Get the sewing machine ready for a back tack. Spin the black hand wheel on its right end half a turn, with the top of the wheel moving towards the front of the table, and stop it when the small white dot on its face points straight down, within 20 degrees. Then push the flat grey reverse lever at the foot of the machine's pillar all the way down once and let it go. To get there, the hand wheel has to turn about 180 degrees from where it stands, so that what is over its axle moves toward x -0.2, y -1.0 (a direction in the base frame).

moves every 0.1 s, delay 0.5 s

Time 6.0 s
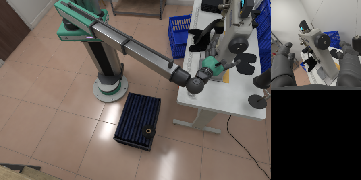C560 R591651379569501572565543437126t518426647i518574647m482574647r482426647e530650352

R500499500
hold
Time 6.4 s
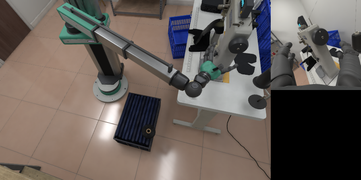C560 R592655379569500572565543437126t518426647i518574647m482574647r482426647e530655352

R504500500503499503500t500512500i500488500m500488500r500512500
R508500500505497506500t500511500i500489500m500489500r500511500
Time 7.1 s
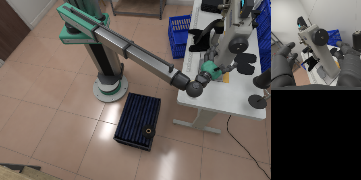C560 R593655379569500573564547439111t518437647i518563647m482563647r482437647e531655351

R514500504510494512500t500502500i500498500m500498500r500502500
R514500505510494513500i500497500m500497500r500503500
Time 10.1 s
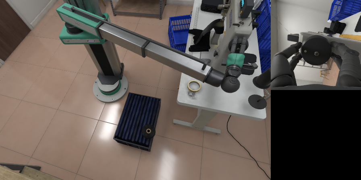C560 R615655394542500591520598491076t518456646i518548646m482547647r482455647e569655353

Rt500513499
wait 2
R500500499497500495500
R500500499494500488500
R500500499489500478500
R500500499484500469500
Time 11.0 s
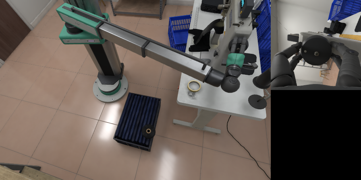C560 R615655394542500591523597489073t519457646i518546647m482546646r482457646e569655353

R500501499478502459500
R501501499477502458500
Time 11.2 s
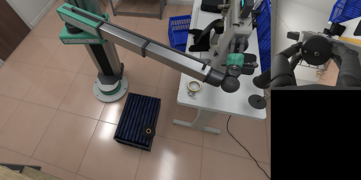C560 R615655394541500591533593485073t519458646i518547647m482546646r482457646e569655353

R501501498477503458500
R501501498478503458500
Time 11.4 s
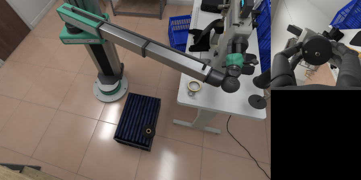C560 R614655394541499591555580476073t519459646i518548647m482547647r482458646e569655353

R501500499478504458500
R500500499478504458500
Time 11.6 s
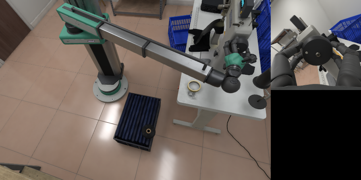C560 R614655394540499592577555467072t519460646i518548647m482548647r482458646e569655353

R500500499479504458500i500481498
R500499500479504459500
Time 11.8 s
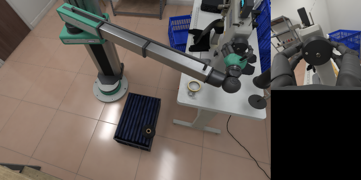C560 R614655394539499592591514462072t519459646i518547647m482547647r482458646e570655353

R500499500479504458500
R499499500479503458500i500484499m500484498r500522497
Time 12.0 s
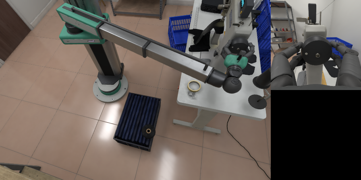C560 R614655394539500592590479462072t519458646i518546647m482546648r482456646e570655352

R499500500479503459500
R499500500480503461500
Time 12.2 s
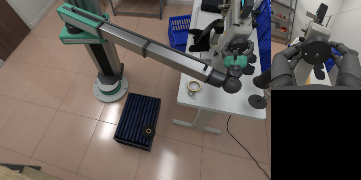C560 R614655394539500592582454466072t519457646i518545646m482545648r482456647e570655352

R499500500482502466500i500486500m500486498r500522497
R500501500485501472500
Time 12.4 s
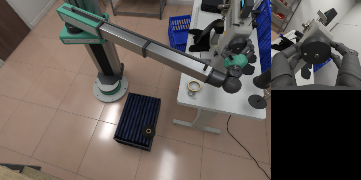C560 R615655394539500592562426473072t519456646i518544646m482544647r482455647e570655352

R500501500489502480500
R500501500492502488500
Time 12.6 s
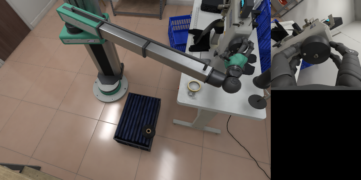C560 R615655394540500592534407485072t519455646i518543646m482543647r482454647e570655352

hold
R500502499497502499500
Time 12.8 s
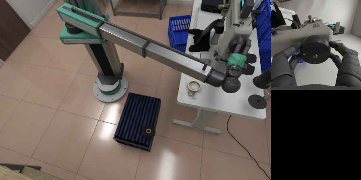C560 R615655394541499591506400497072t519454646i518542646m482542647r482453648e569655353

R500502499498502500500
hold
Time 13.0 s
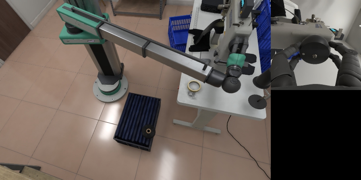C560 R615655394540499592483402506072t520453647i518541646m482541647r482452648e569655353

Rt499513499i500492500m500492500r500518498
Rt500504500i500497500m500497500r500506500
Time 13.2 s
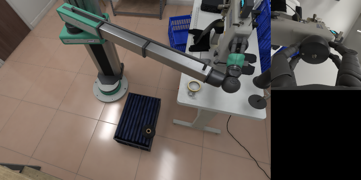C560 R615655394540499592479403508072t520453647i518541646m482541646r482452648e569655353

R499502498t500499500i500501500m500501500r500499500
R499503497t500499500i500502500m500503500r500498500
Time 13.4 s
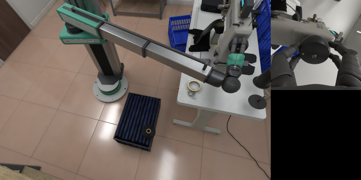C560 R615655394540499592478403508072t520453647i518541646m482541646r482452648e569655353

R499503497t500498500i500504500m500504500r500498500
R499503496t500497500i500505500m500505500r500497500
R498503495499501501500t499488500i500516501m500516500r500488500
R495502491499502500500t499492500r500491499
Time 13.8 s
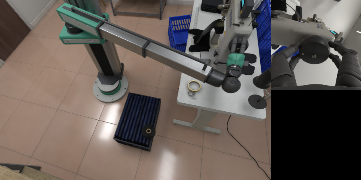C560 R614655394540499592478403508073t520452646i518541646m482541646r482451648e569655353

R492501486499502500500r500495499
R487503481499503502500r500502499
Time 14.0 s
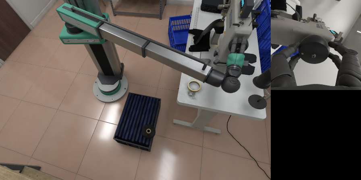C560 R614655394541499591478403509076t520450646i518542646m482542647r482449648e569655352

R483507479498505503500t499501500
R480515484494508506500
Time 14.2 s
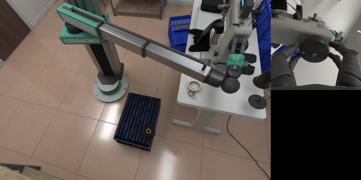C560 R614655393542499591478403509079t520449646i518544646m482544647r482448648e569655352

R481524491491511509500
R483528497490512510500
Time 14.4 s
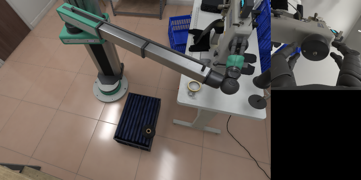C560 R613655391543500590478403510098t519441647i518555647m482554647r482440648e567655350

R484529500489511510500r500499500
R486530503488510509500
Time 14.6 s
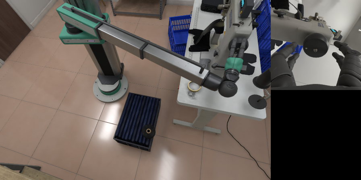C560 R610656385546502589480403512101t519441647i518558647m482558647r482441647e561655345

R487530505488510509500t500504500i500496500m500496500r500503500
R487529506487510509500t500512500i500489500m500488500r500511500
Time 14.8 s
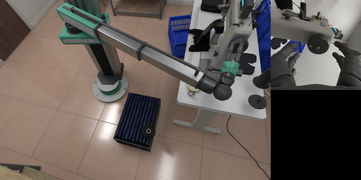C560 R606660382552508585486403518101t518442647i518559647m482558647r482442647e553655346

R487528507487510509500i500489500m500488500
R487527509486509508500t500508500i500489500m500488500r500511500
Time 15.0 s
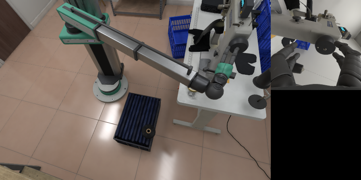C560 R603665381557516581493403525101t518442647i518559647m482558647r482442647e549655348

R487526511485508508500t500504500i500488500m500488500r500511500
R488524513485508507500t500503500i500488500m500488500r500511500
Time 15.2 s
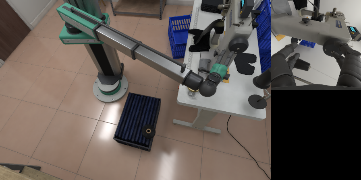C560 R600674382562530572503407536101t518442647i518558647m482558647r482442647e541655355

R489522514485508506500t500505500i500488500m500488500r500512500
R489521515484507505500t500507500i500488500m500488500r500512500
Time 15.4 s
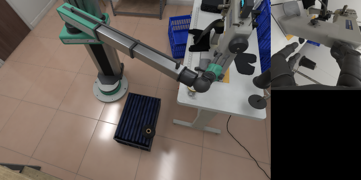C560 R597679382565538566510410542093t518446647i518555647m482555647r482445647e538655358

R489518517483505505500t500510500i500488500m500489500r500512500
R490515519483505504500t500512500i500495500m500495500r500506500
